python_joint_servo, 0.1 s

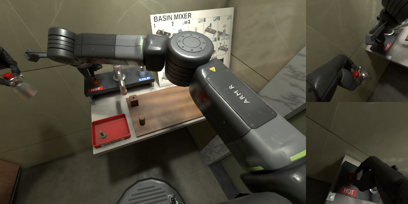R joints 103 -11 -93 64 -120 81 -101, 569 157 976, 6 0 -100, 100 -3 6, 6, tips 15 32 124, 16 61 126, 7 45 64, -10 42 57, -22 40 52. L joints 124 74 -97 106 93 -73 18, 479 346 1073, 0 0 -100, -96 28 0, 9, tips 15 -30 123, 15 -62 125, 6 -45 63, -10 -43 56, -22 -42 51. Torso joints 243. Base. Head -11 46. Camera 114 -12 1326, 62 -13 -78, -19 -98 2
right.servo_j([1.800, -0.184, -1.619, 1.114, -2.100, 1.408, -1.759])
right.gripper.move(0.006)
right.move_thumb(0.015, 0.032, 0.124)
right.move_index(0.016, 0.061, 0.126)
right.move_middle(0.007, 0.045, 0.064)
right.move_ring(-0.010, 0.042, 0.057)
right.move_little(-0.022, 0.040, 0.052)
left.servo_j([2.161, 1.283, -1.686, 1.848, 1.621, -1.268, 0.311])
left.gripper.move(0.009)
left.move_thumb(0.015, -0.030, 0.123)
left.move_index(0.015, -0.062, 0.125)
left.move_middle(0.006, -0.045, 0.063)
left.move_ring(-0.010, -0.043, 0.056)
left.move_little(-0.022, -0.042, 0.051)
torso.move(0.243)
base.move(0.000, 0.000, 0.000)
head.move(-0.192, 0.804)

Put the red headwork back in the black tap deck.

right.servo_j([1.803, -0.182, -1.617, 1.117, -2.099, 1.410, -1.759])
right.gripper.move(0.007)
right.move_thumb(0.015, 0.031, 0.124)
right.move_index(0.015, 0.063, 0.126)
right.move_middle(0.007, 0.042, 0.070)
right.move_ring(-0.010, 0.041, 0.061)
right.move_little(-0.022, 0.039, 0.056)
left.servo_j([2.162, 1.283, -1.685, 1.848, 1.622, -1.270, 0.311])
left.gripper.move(0.000)
left.move_thumb(0.016, -0.048, 0.118)
left.move_index(0.018, -0.043, 0.118)
left.move_ring(-0.010, -0.044, 0.055)
left.move_little(-0.021, -0.041, 0.051)
